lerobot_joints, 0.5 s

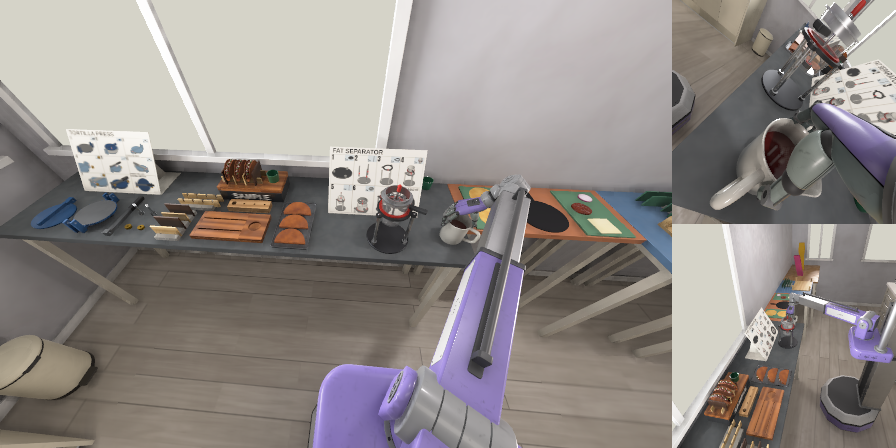R joints 30 89 262 34 -104 -111, 688 -261 90, 0 0 -100, 9 100 0, 92, tips 15 -6 122, 22 104 119, 3 98 123, -13 94 120, -28 94 102. Torso joints 661. Base. Head 5 48. Camera 36 176 780, 67 6 -74, 9 -100 0
{"j1.pos": 30.1, "j2.pos": 89.2, "j3.pos": 261.7, "j4.pos": 34.3, "j5.pos": -104.0, "j6.pos": -110.8, "grip.pos": 98, "thumb_x.pos": 15.4, "thumb_y.pos": -5.9, "thumb_z.pos": 121.9, "index_x.pos": 21.6, "index_y.pos": 103.9, "index_z.pos": 118.7, "middle_x.pos": 3.2, "middle_y.pos": 97.6, "middle_z.pos": 123.4, "ring_x.pos": -12.5, "ring_y.pos": 94.1, "ring_z.pos": 119.8, "little_x.pos": -28.1, "little_y.pos": 93.8, "little_z.pos": 102.0, "t1.pos": 661.5, "forward.pos": 0.0, "left.pos": 0.0, "turn_left.pos": 0.0, "pan.pos": 5.0, "tilt.pos": 48.0}

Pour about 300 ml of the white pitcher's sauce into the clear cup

{"j1.pos": 29.3, "j2.pos": 93.7, "j3.pos": 255.6, "j4.pos": 35.2, "j5.pos": -106.9, "j6.pos": -107.1, "grip.pos": 82, "thumb_x.pos": 15.5, "thumb_y.pos": 35.3, "thumb_z.pos": 120.9, "index_x.pos": 20.5, "index_y.pos": 80.5, "index_z.pos": 123.2, "middle_x.pos": 3.9, "middle_y.pos": 80.9, "middle_z.pos": 122.9, "ring_x.pos": -12.5, "ring_y.pos": 91.3, "ring_z.pos": 119.8, "little_x.pos": -28.1, "little_y.pos": 94.2, "little_z.pos": 101.8, "t1.pos": 661.8, "forward.pos": 0.0, "left.pos": -0.3, "turn_left.pos": 0.0, "pan.pos": 4.9, "tilt.pos": 48.0}
